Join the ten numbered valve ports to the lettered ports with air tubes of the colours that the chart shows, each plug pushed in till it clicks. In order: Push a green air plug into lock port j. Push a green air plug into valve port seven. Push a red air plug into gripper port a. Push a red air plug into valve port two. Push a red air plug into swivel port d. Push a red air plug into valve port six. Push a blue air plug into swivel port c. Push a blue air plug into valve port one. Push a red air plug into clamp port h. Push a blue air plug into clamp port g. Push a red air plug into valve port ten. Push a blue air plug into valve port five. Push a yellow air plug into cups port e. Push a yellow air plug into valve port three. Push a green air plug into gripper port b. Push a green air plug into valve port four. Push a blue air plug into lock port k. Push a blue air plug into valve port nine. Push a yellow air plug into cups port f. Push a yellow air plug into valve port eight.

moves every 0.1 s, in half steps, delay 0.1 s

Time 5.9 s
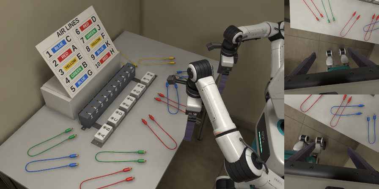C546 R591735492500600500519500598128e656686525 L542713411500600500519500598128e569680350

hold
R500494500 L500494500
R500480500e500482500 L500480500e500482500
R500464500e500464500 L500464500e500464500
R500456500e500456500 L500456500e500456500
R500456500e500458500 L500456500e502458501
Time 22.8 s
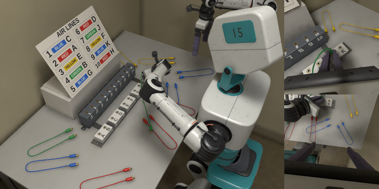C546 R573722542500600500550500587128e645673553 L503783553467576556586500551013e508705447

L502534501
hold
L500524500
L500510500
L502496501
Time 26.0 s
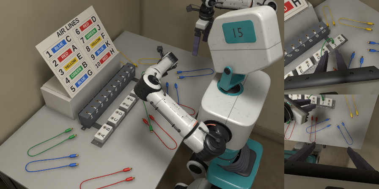C546 R573722542500600500550500587128e645673553 L512767532472586543587504550028e503689436

L501528382432508473500
L497526384431508470500
L494526385432508468500
L494526385433508467500
L492526383434508465500
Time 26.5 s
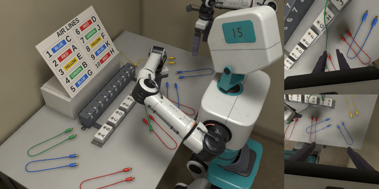C546 R573722542500600500550500587128e645673553 L512773501496599486592509539037e501695437

L492528381438506467500
L491528392449506472500
L492526412461504479500
L495518443476502486500
L497508476
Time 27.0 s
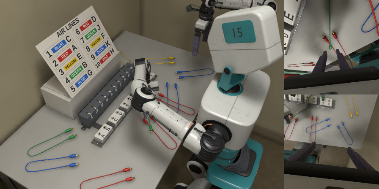C546 R573722542500600500550500587128e645673553 L509780472519578440595501531037e499710439

L499502494
hold
L500500500500500500487
L502510497508506503500e491484484
L506526492523514506500
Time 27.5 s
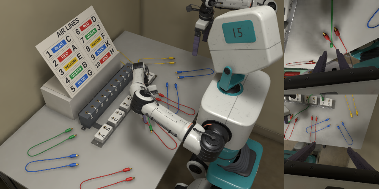C546 R573722542500600500550500587128e645673553 L509782469520575437595500530035e499712439

L508536488532518507500
L508540491532520507500
L508538496523514506500
L503528499511506502477
L500518500
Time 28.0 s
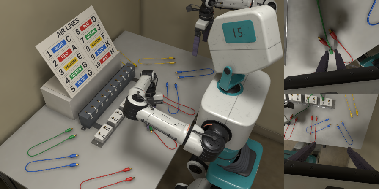C546 R573722542500600500550500587128e645673553 L511791466507589454599500515015e492707428

hold
hold
hold
L500474500502498501500
L497444505504496508500
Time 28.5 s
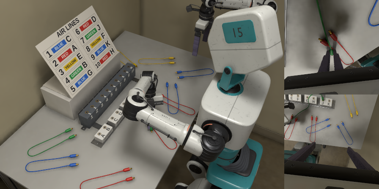C546 R573722542500600500550500587128e645673553 L511792467507589455599500515014e491708428

L484420528511490520500e511436495
L472414551519482530500
L461420575527478538500
L450432587534474543500
L446442594538472543500
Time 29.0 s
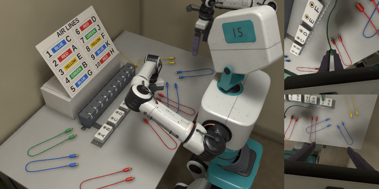C546 R573722542500600500550500587128e645673553 L504771480489595471593521531014e495693427

L444450597544472542500
L439460596548472540500
L433470595552472538500e519476508
L427480596554474534500e513488509
L425488596555476530500e508502513
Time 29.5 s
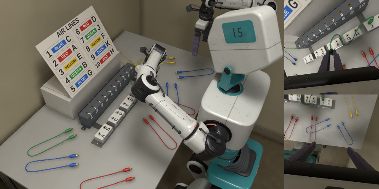C546 R573722542500600500550500587128e645673553 L487760506457590504569530566014e501684430

L424494598555478526500
L422496597555482523500
L426506590549486517500
L437520578538490511500
L459538549522496507500
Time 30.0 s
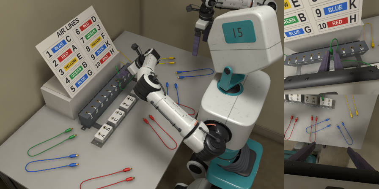C546 R573722542500600500550500587128e645673553 L467759531437571533550504586014e503689436

L481544524
L494532505502500501500
hold
hold
hold
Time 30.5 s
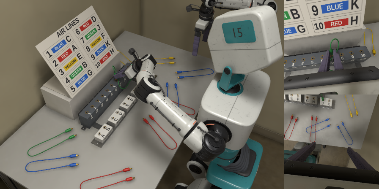C546 R573722542500600500550500587128e645673553 L463766536435567537549500587014e503697440

L498510499
L497520498
L498520499
L501516498
L503512499500500500500
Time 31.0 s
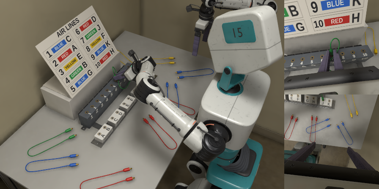C546 R573722542500600500550500587128e645673553 L462768536435567537549500587014e503698441

hold
hold
L503518499
L504528498
L504534498
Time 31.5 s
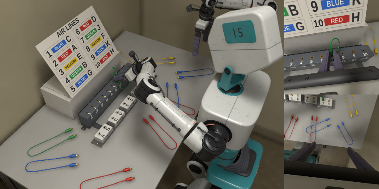C546 R573722542500600500550500587128e645673553 L463769536434565537549500587014e503698441

L504540498
hold
L504536498
L504520498
L504506498
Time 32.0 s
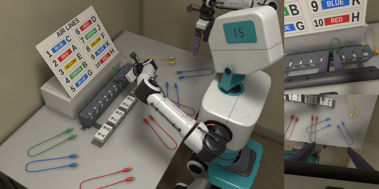C546 R573722542499600500550500587128e645673553 L463769536433564538549500587014e503699441

L504502498
hold
hold
hold
L501502498498500499514
L501502498498500499510
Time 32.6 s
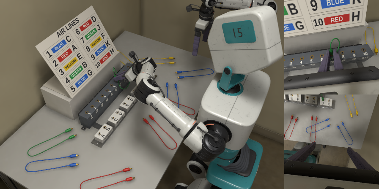C546 R573722542500600500550500587128e645673553 L463769536435566537549500587014e503698441

hold
L500502500
hold
hold
L499498502
L495492504
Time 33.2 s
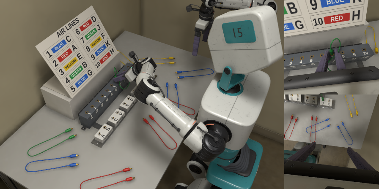C546 R573722542500600500550500587128e645673553 L463770536435567536549500587024e503699441

L492488504
hold
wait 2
L500500500500500500477
hold
hold
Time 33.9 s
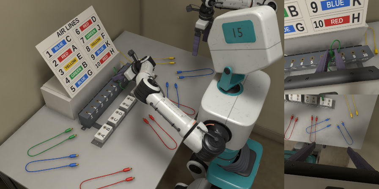C546 R573722542500600500550500587128e645673553 L462768536435567536549500587024e503698441

hold
hold
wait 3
L500510500
L500520500
L500528500
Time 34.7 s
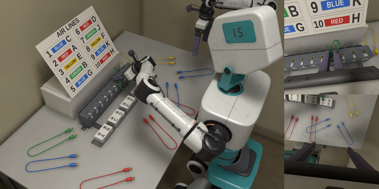C546 R573722542500600500550500587128e645673553 L462768536435566537549500587014e503698441

L499536502
L499530502
L499526502
L499512502
L499498502
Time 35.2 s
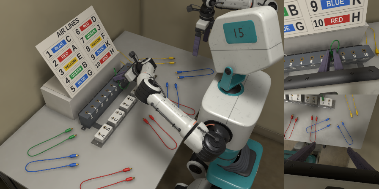C546 R573722542500600500550500587128e645673553 L462769536434565537549501587014e503699441

L500494500
hold
L500494500
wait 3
L500492500
L500490500
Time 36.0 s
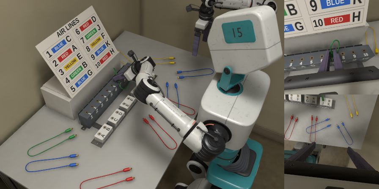C546 R573722543500600500550500587128e645673553 L462769536435567536549500587014e503699441

L500488500502500501500
hold
hold
hold
L501500498500500500500
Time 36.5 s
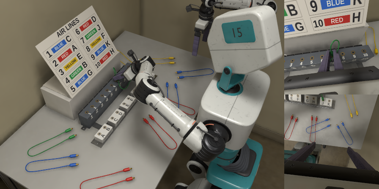C546 R573722543500600500550500587128e645673553 L462769536436568536549500587014e503699441

hold
hold
hold
L501500498500500500514
hold
hold
